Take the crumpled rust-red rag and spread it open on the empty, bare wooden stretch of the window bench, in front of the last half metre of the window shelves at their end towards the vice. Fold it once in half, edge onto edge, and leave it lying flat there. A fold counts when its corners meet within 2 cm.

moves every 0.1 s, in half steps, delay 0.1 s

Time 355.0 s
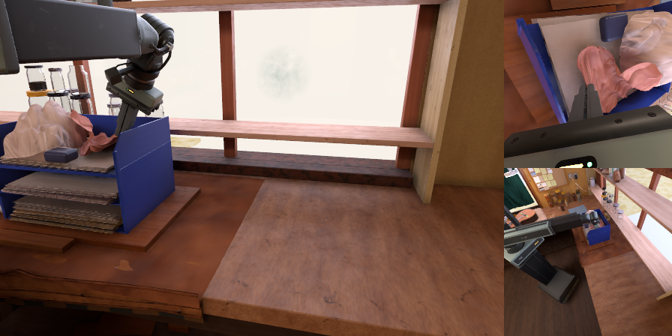C520 R420548455446576535422439512002e449496406

R516360492546506558500
R519350490544508560500
R529348486540510557500
R543356479534512555500
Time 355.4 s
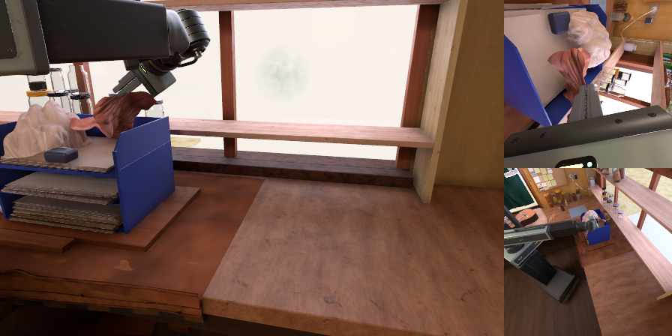C520 R424518453425534557453412491002e463496392

R575404465513518544500
R606458454490528533500
R625492454482540524500
R632508456480550518500
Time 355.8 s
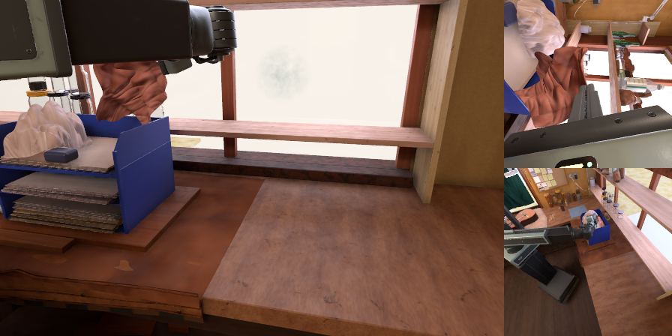C520 R442503445431510572478403493002e474496375

R633504455486554519500
R635494454492556520500
R636486451499552520500
R633482448502550518500
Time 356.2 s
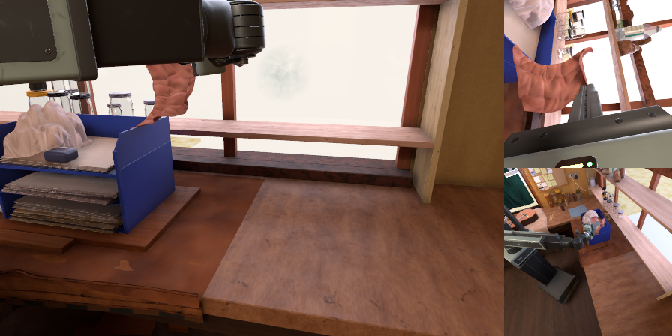C520 R471502435462509592493400507002e480496353

R633494444501550509500
R633510441496552498500
R633522436492554496500
R628528432489558498500
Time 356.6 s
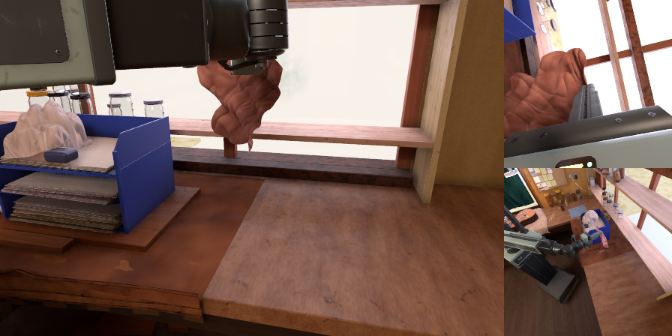C520 R500502422497509600500400509002e483496338

R617534430487564509500
R600536430488568518500
R574532442492560517500
R550524455495552515500
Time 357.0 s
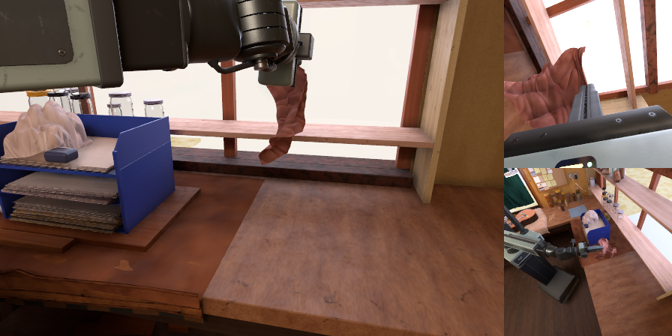C520 R523508407540518590514402514002e476496332

R539522465497546514500
R531516470500540512500
R522510476502534511500
R514504481503528505500
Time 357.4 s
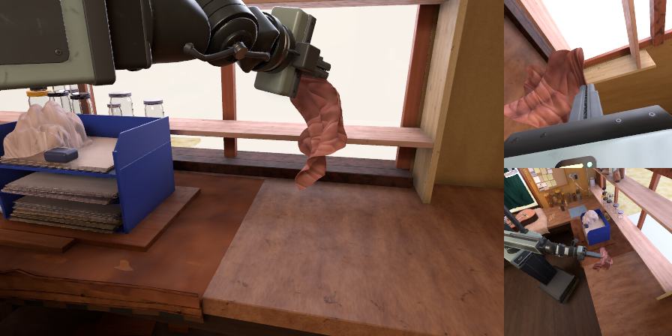C520 R531512400564524573527404508002e469496335

R508500490
hold
hold
hold
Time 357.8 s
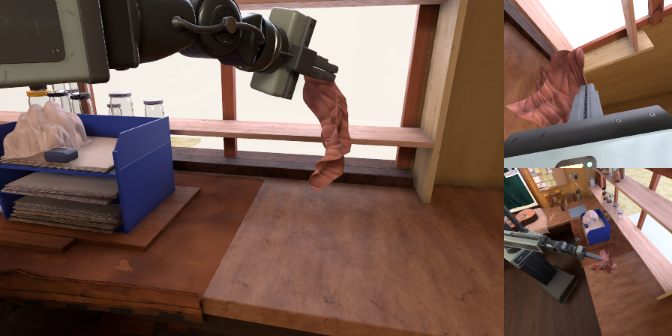C520 R533512398570524567529404504002e467496336

R500502500
R500508500e500508500
R500518500e500518500
R500528500e500528500
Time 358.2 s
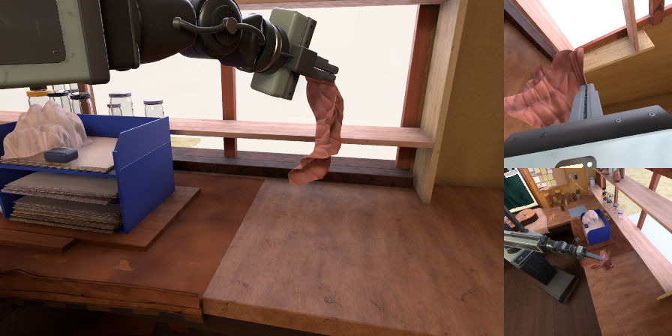C520 R533513398570524567529404504002e467498336

R500538500e500536500
R500548500e500542500
R500556500e501544502
R500558500e501544502
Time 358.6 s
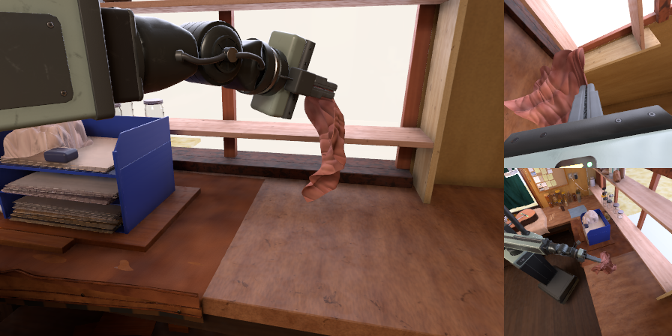C520 R533522398570525567529404505002e468507336

R500552500e501544502
R500550500e500544500
R500548500e500544500
R500548500e500544500
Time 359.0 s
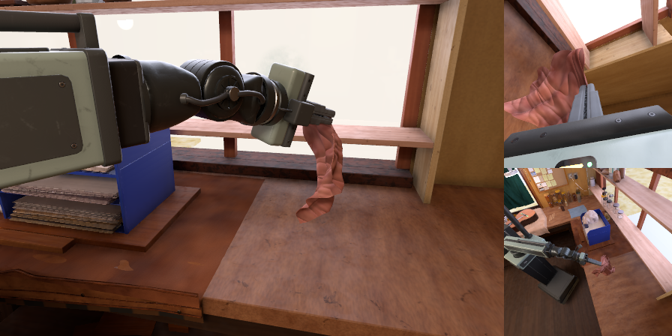C520 R533533398570526567530405506002e468517336

R499550498e500544500
R499548498e500544500
R500546500503500498500e500544500
R500548500e501544502
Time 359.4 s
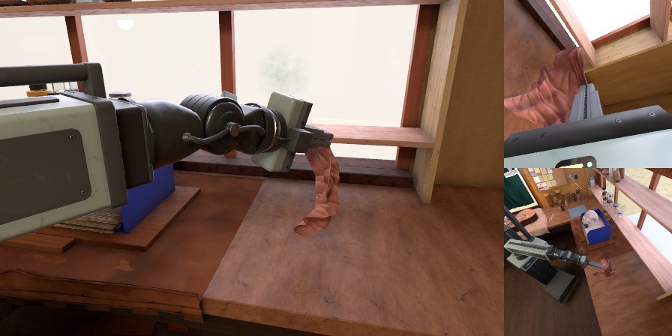C520 R532543398570526567530405505002e468527336

R500548500e501544502
R500548500e501544502
R500550500e501544502
R500550500e501544502
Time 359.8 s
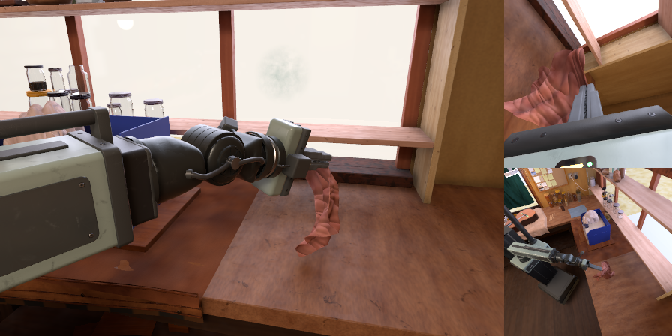C520 R532553398570526567530405505002e468537336

R500544500e498544501
R500534500e497542499
R500522500e497528499
hold
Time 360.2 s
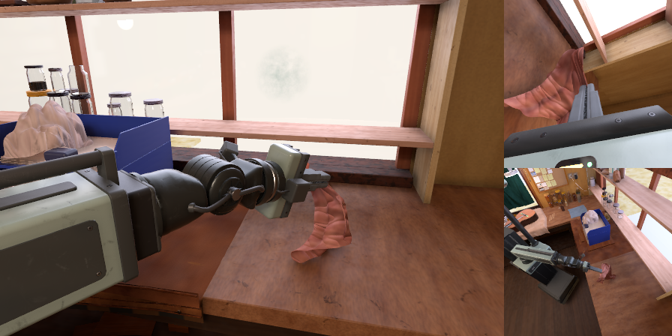C520 R532562398570524567529404504002e467546336

hold
hold
hold
hold
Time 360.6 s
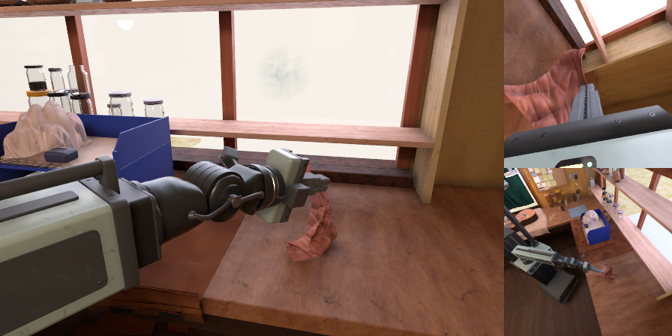C520 R533562398570524567529404504002e467546336

hold
hold
hold
hold
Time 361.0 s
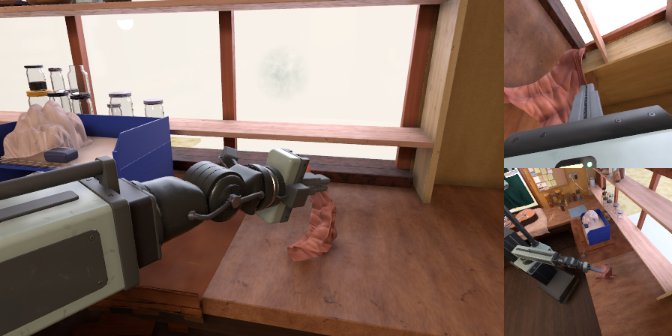C520 R533562398570524567529404504002e467546336

hold
hold
hold
hold
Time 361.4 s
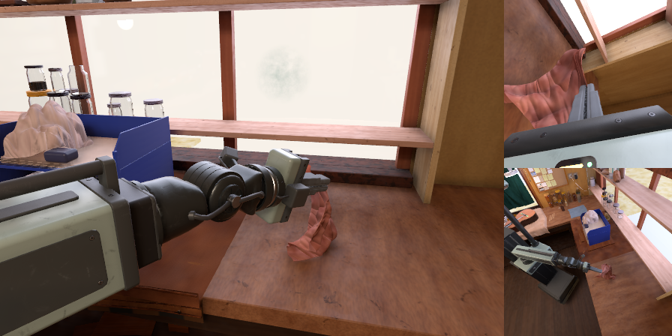C520 R533562398570524567529404504002e467546336

hold
hold
hold
hold
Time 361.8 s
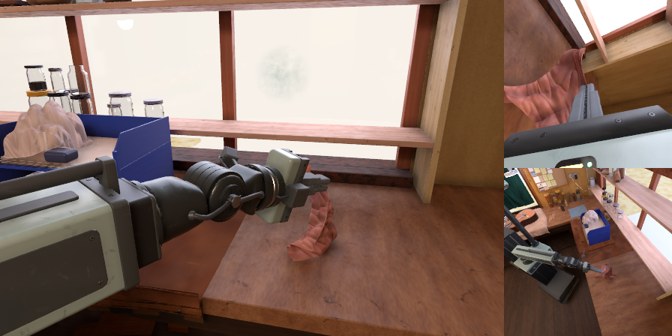C520 R533562398570524567529404504002e467546336

hold
hold
hold
R519504497496502498500
R543506496492504496500
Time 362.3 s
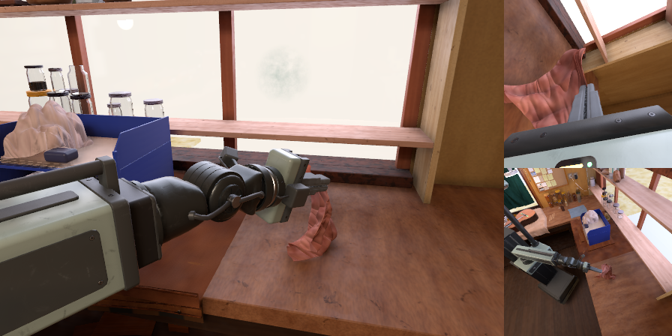C520 R533562398570524567529404505002e469546336

R565512500487504494500
R578518506482502495500
R585526513479500497500
R582532523478500500500
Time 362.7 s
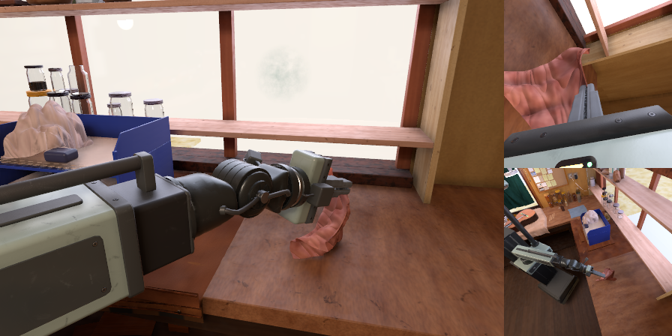C520 R548565398572529563525404515002e483546341

R573540531480500506500
R566546538482500512500
R559552542483500518500
R556556545483502521500
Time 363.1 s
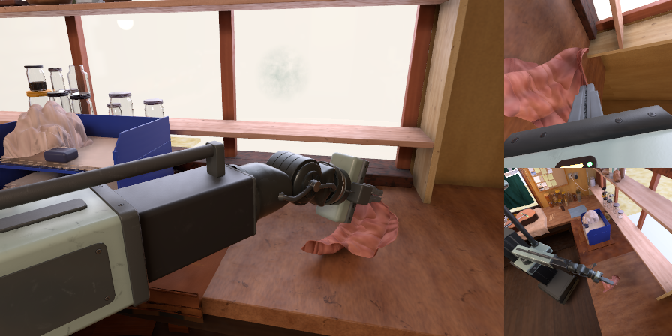C520 R564574406570542558531409529002e500546353

R551558545481500522500
R548560547480500525500
R545562547480500525500
R544562548479500526500
